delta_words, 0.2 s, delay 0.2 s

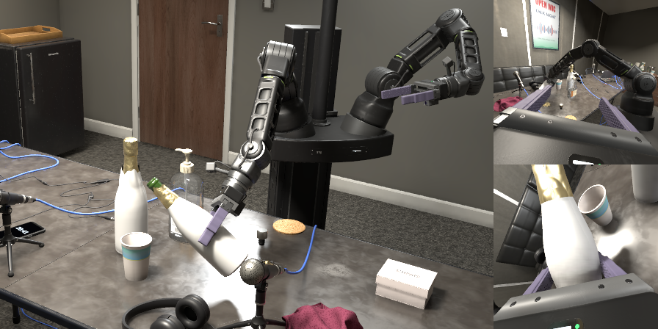R -75 687 1327, -48 69 -54, -22 50 84, 85. L 467 405 1768, -94 17 -28, -27 11 96, 110. Camera 811, 2 34 94, 100 -5 0

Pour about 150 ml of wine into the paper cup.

R left 1 down 6 near 21 tipnear 2 cw 1 tipright 7 close 10 L right 0 tipaway 0
